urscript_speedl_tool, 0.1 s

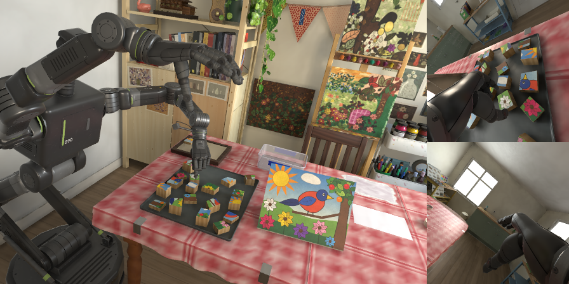R 17 152 577, 61 77 -18, 76 -63 -16, 96, tips 15 -12 123, 21 106 124, 4 106 125, -13 107 122, -28 104 102. L -1 638 1095, 0 100 0, -20 0 98, 34, tips 15 -13 125, 15 -80 126, 6 -44 74, -10 -40 66, -21 -39 60. Base. Camera 702, 5 41 91, 99 -12 0

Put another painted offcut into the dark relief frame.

speedl(in_tool([0.000, 0.000, 0.000, 0.00, 0.00, 0.00]), a=5) # right
rq_move(0) # right
set_thumb([0.000, 0.000, 0.000]) # right
set_index([0.000, 0.000, 0.000]) # right
set_middle([0.000, 0.000, 0.000]) # right
set_ring([0.000, 0.000, 0.000]) # right
set_little([0.000, 0.000, 0.000]) # right
speedl(in_tool([-0.005, -0.001, 0.027, 0.00, 0.00, 0.00]), a=5) # left
rq_move(165) # left
set_thumb([0.000, 0.000, 0.000]) # left
set_index([0.000, 0.000, 0.000]) # left
set_middle([0.000, 0.000, 0.000]) # left
set_ring([0.000, 0.000, 0.000]) # left
set_little([0.000, 0.000, 0.000]) # left
set_base([0.000, 0.000, 0.00])
